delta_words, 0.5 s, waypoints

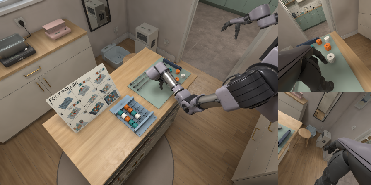R 658 637 986, 0 100 0, -50 0 86, 96, tips 15 -12 123, 26 105 124, 5 106 125, -16 106 122, -40 102 103. L 192 913 723, 16 98 -15, -56 -3 -83, 33, tips 15 -13 124, 23 -79 126, 5 -43 74, -11 -40 66, -27 -38 60. Base. Camera 1837, 0 81 58, 100 0 0

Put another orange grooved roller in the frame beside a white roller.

R right 0 tipaway 0 L right 101 up 1 away 123 tipnear 6 tipright 7 open 1t500500500i500500500m500500500r500500500l500500500 B500500500
